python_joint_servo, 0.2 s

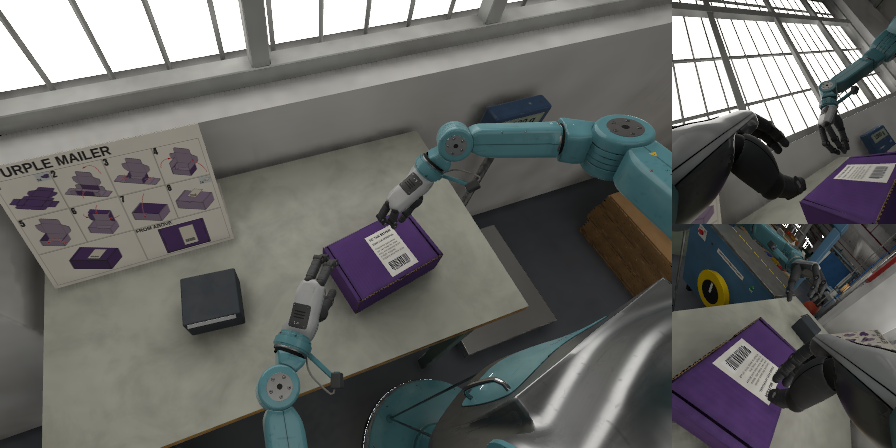R joints 82 29 -93 79 110 -51 -51, 502 -53 134, 0 3 -100, 2 100 3, 12, tips 15 32 125, 21 56 126, 4 62 126. L joints -4 37 -6 114 115 -31 -61, 437 165 186, 40 -72 -57, -57 30 -77, 50, tips 15 -15 124, 21 -80 125, 4 -79 125. Torso joints 350. Base. Camera 196 343 881, 42 -31 -85, -53 -85 5
right.servo_j([1.430, 0.500, -1.615, 1.376, 1.919, -0.883, -0.888])
right.gripper.move(0.012)
right.move_thumb(0.015, 0.032, 0.125)
right.move_index(0.021, 0.056, 0.126)
right.move_middle(0.004, 0.062, 0.126)
left.servo_j([-0.074, 0.638, -0.099, 1.986, 2.003, -0.541, -1.069])
left.gripper.move(0.050)
left.move_thumb(0.015, -0.015, 0.124)
left.move_index(0.021, -0.080, 0.125)
left.move_middle(0.004, -0.079, 0.125)
torso.move(0.350)
base.move(0.000, 0.000, 0.000)

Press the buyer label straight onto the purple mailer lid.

right.servo_j([1.396, 0.442, -1.618, 1.323, 1.896, -0.853, -0.891])
right.gripper.move(0.003)
right.move_thumb(0.015, 0.037, 0.125)
right.move_index(0.021, 0.051, 0.125)
right.move_middle(0.004, 0.056, 0.126)
left.servo_j([-0.074, 0.637, -0.099, 1.985, 2.004, -0.542, -1.070])
